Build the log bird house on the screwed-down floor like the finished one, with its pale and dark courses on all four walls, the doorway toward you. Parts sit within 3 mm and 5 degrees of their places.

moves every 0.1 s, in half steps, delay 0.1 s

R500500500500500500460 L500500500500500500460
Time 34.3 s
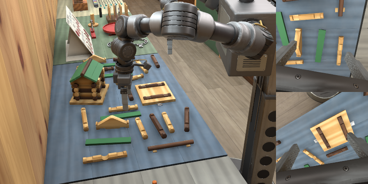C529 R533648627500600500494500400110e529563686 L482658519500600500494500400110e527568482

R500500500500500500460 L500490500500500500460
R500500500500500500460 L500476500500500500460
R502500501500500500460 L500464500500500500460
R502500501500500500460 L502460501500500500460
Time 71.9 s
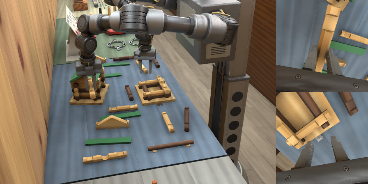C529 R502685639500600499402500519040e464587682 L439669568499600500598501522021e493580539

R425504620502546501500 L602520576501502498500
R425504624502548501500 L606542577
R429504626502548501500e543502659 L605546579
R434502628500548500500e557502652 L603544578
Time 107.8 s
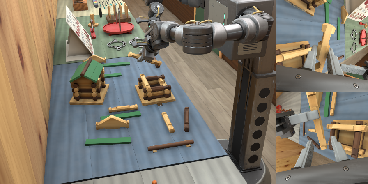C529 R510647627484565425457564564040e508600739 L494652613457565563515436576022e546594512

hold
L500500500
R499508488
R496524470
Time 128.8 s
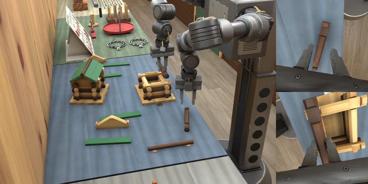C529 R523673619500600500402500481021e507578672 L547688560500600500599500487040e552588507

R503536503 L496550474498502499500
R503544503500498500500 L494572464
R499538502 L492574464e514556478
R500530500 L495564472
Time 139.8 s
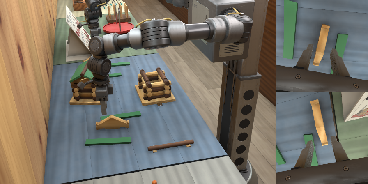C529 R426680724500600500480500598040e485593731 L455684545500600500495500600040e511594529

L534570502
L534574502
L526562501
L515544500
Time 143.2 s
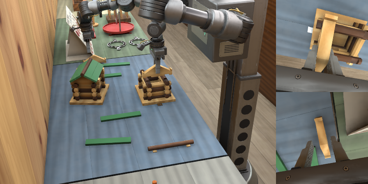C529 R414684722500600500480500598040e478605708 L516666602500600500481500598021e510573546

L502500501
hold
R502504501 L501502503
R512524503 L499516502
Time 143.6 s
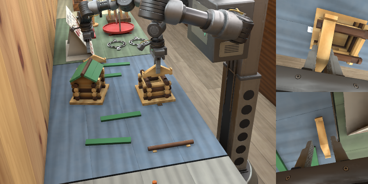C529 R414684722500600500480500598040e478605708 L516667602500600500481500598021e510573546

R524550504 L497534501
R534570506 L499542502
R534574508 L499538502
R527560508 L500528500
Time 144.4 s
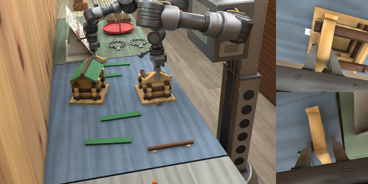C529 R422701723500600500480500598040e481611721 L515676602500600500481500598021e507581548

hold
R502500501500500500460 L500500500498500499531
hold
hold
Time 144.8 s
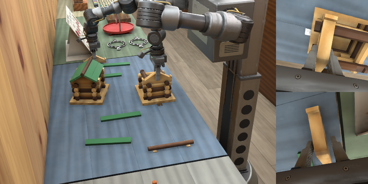C529 R422701723500600500480500598040e481611721 L515676602499600500481500598022e507581548

hold
hold
hold
R500496500 L501498498
R501480498 L501482498
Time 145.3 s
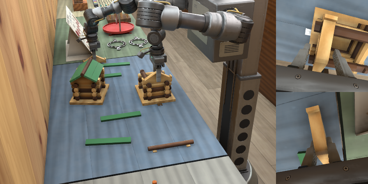C529 R422701723500600500480500598021e481611721 L515676602500600499481501598052e507581548

R504460495 L499460497
R520442478 L487436490
R543436458 L470426478
R566444431 L439446455e531458446
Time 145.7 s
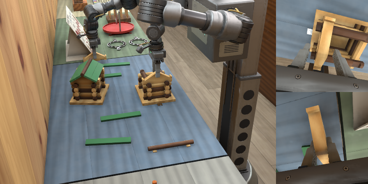C529 R424694721500600500481500598021e482606725 L514668601500600499481501598052e509576546

R582458414e524458554 L412476437e525486439
R591470403e519464537 L396506423e517510442
R593474399e512458516 L393522420e508524453
R594476402e504464502 L398540424e501532468
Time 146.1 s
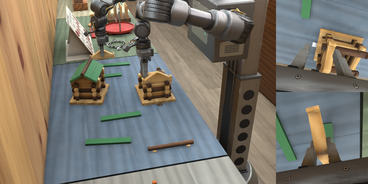C529 R439686704499600501480499598021e487597736 L497664589500600500481500598052e514572536

R595476404e499470488 L403554428
R596474402e494464473 L404564431
R594474402e490462463 L406564432
R597476401 L409562433
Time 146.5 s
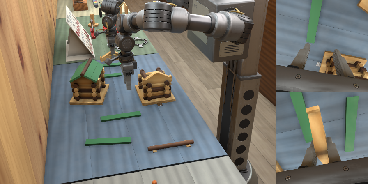C529 R457681686499600500480499598021e487590735 L478674575501600500481501598052e513579531

R597476401 L416558439
R596474402e482474433 L432546450
R594474402e483458414 L450534465
R597474401e486454404 L473518482
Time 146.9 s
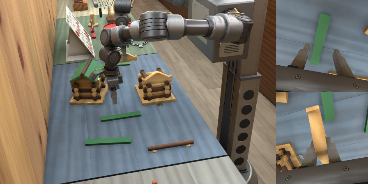C529 R475676667499600500480500598021e484585725 L463683564501600500481500598052e510588533

R596474402e489464397
R596474402e492472394
R594474402e497474387
R589476408e504476388
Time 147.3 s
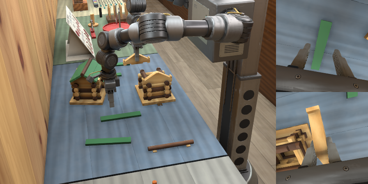C529 R493671649499600500480500598021e482577705 L461685563500600499481501598052e509590534

R584478415e510478393
R567482433e514480414 L500500500
R551486450
R527492475
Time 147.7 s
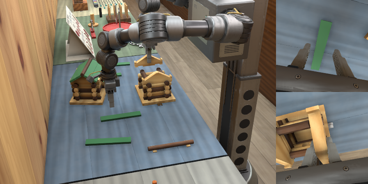C529 R507667633499600501480499598021e483572685 L461685563500600499481501598052e509590534

R509498491
hold
hold
hold
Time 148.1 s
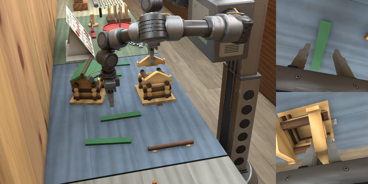C529 R509666631500600500480500598021e484571680 L461685563500600499481501598052e509590534

R502518501 L520536504502498501500
R501536503 L538570508
R501546503 L549592508
R498538499 L540582509
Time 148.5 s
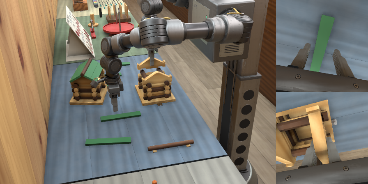C529 R510671631500600500480500598021e483574680 L465694564500600500480500598052e509594532

R500530500 L530564507
R502522501 L517544505
L508520501
hold
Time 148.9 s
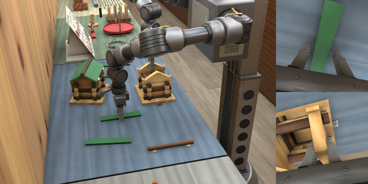C529 R510676631500600500480500598021e482580678 L470705565499600500480500598052e510602530

L500500500
R500500500
hold
hold
R500500500498500499531 L500500500501500498460
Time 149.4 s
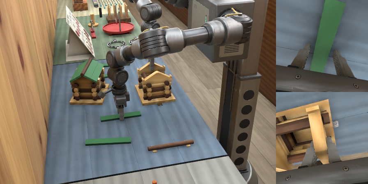C529 R509676631500600500480500598021e482580678 L471706565500600500480500598052e510603530

L500500500501500498460
L500500500500500500460
hold
hold
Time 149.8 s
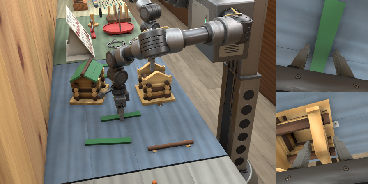C529 R509676631500600499480501598052e482580679 L471706565500600500480500598052e510603530

hold
hold
L500500500500500500460
L500500500500500500467
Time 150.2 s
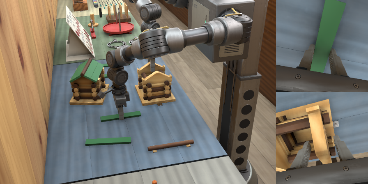C529 R509676631500600499480501598052e482580679 L471706565500600500480500598033e510603530

hold
R500496500 L500496500
R500480500 L502480501
R497458503 L501458503501498498500
R483436510 L506428511500490496500e503450499
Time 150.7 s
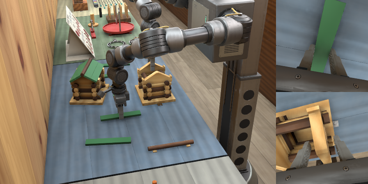C529 R509674631500600499480501598052e482580679 L470703565500600500480500598032e510603530

R462428522 L512406523501480494500e503434508
R428448540500502500500 L519388537500466489500e502430514
R399480556 L525384548500456485500e501436522
R380508563 L527384558500448480500e499428537
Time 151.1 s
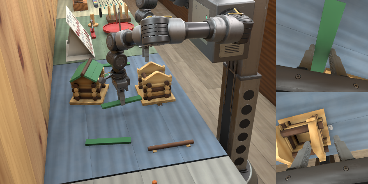C529 R500663636500600499481501598052e484571689 L473685570504600501464500593032e511592530

R375526565500502500500 L531392564497442477500e499422552
R380538563 L536420573494434473500e496436564
R382542564 L541448580491426472500e492456568
R382546564501502503500 L543472585490422469500e488476571
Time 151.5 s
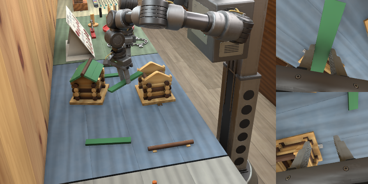C529 R477668649501600499482501598052e482575704 L479667582518598503431510572032e510578539

R380546563 L542480584485424469500e488488567
R381546561502502501500 L542486582483426469500e486502566
R384544560 L542484582479428469500e487506564
R390544556501502503500 L541486580476432470500e490506563
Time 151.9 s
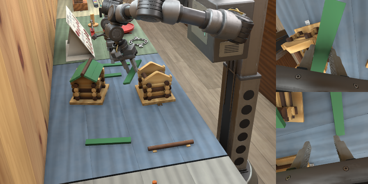C529 R454677661501600500483500599052e481582710 L488663599535593507410532528032e508575552

R396540552 L537488573475438472500e491510560
R415532543 L530504557479452478500e491518544
R439524530 L520518539486466483500e493518530
R466514513 L511518520493482490500
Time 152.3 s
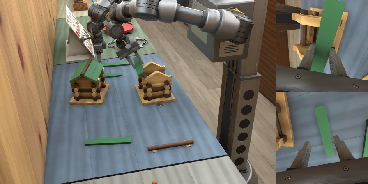C529 R436683671501600500484500599052e479589708 L494662612548587509413548488032e506577563

hold
hold
hold
hold
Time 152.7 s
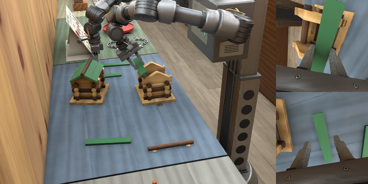C529 R433685672500600500484500599052e479590706 L495664613550586510416551482032e506578566

R519534502500502500500 L513514501
R538566504 L523530503499500502500
R551588507 L527538503
R545580507 L520532504
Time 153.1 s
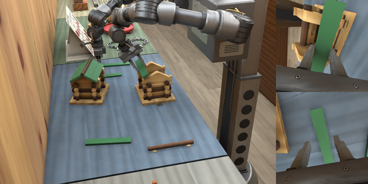C529 R437693672500600500485500599052e479594708 L498667614549587509415550482032e505581564

R533564504 L514524502
R519544502e499520502 L510518502
R506520501e500506496 L504510500
R503508499e499500497 L500506500
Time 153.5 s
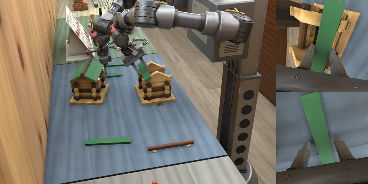C529 R443703673500600500485500599052e479601711 L500672614549587509415550482032e504584562

Re500502500 L498504499
hold
hold
hold
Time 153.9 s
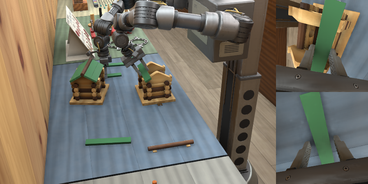C529 R443704673500600500485500599052e479601711 L500673614549587510415550482032e504585562

R500500500500500500460 L500498500500500500520
R500500500500500500460
R500500500500500500460
R500500500500500500460
R500500500500500500490
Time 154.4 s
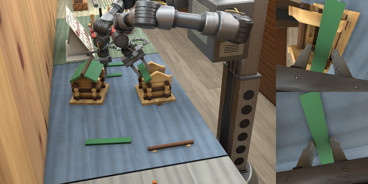C529 R443704673500600500485500599033e479601711 L500672614549587509415550482052e504585562

R500500500500500500490
R502496501500500500490 L498498499
R503480499 L492484494
R504458495501504498500 L481468483497496501500
R519432482500514496500 L469462451490482507500
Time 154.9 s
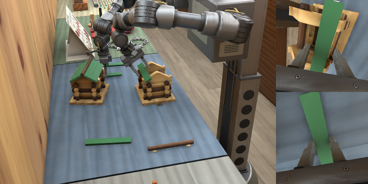C529 R443702673500600500485500599032e479601712 L499671613549587510415550482052e504585562

R538414464501526492500 L463468416483470510500
R558406443505540489500 L460482382476456514500
R572406427506550487500 L461498365474450515500e523480408
R579410421508556486500e503446458 L462516359473446516500
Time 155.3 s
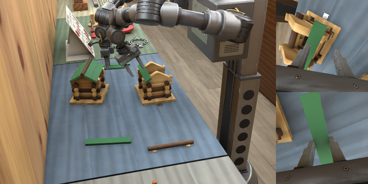C529 R451686666505600501504499600032e479592711 L492666597541591509419540458052e507579553

R581410422509558484500e508430442 L461528360475446517500
R581412422512558483500e513422436 L464536364477446518500
R585418417512560483500e517428433 L462540363478444519500
R592436412515566485500e515450428 L462540363481444518500
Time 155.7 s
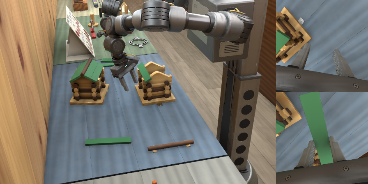C529 R466669651515599503541491591032e481580702 L484671570527596506437522426052e512579534

R599458406518570484500e510474423 L462538363483444519500
R603472401521572483500e509488414 L460538362485444520500
R604478399523570484500e509498414 L460538362487442520500
R597482405523566484500e513500416 L464536370489446519500
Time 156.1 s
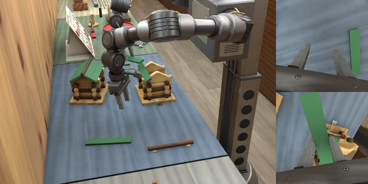C529 R484661632527596506575476561032e483573687 L477679543513599503467507406052e518584519

R591484413522562486500e514502423 L468532381492450518500
R575486430520552489500 L472526405494460515500
R555488450515538491500 L480518432495470511500
R527494473509520495500 L487508466497484507500
